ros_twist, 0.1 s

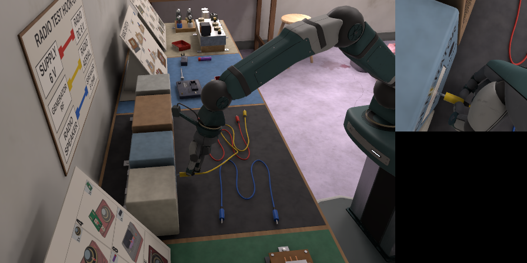R 727 107 43, 47 55 -69, -23 -68 -70, 1, tips 18 35 106, 19 56 108, 7 46 62. Base. Camera 833 772 655, -16 -81 -57, -98 22 -3

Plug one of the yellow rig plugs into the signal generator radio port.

twist: {linear: {x: 0.021, y: 0.000, z: 0.005}, angular: {x: 0.00, y: 0.00, z: 0.00}}
gripper: {position: 0.000}
thumb: {thumb_x: 0.005, thumb_y: 0.010, thumb_z: -0.016}
index: {index_x: 0.008, index_y: -0.010, index_z: -0.010}
middle: {middle_x: 0.000, middle_y: 0.000, middle_z: 0.000}
cmd_vel: {linear: {x: 0.000, y: 0.000}, angular: {z: 0.00}}
